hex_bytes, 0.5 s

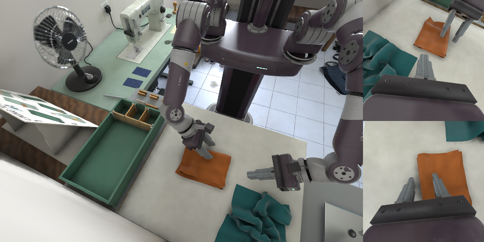R 79 626 274, 57 78 -24, -28 -9 -95, 46. L 206 589 166, -80 59 9, 10 -1 99, 0. Base. Camera 657, -3 84 54, 100 4 0

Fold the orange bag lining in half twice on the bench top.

7A27F086F800800800830800800800800800800FF7800800800
